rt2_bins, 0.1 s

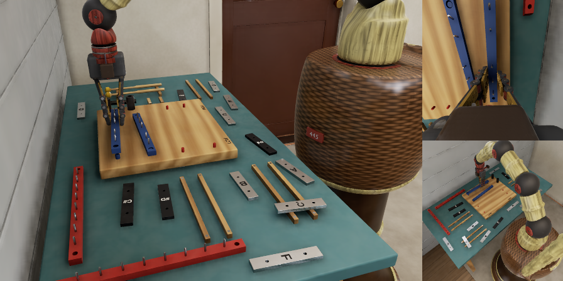R 645 -338 78, 0 0 -100, 95 -30 0, 21. Base. Camera 908 618 488, -46 -76 -46, -85 52 -1

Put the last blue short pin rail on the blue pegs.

0 128 128 126 128 128 128 231 128 128 128
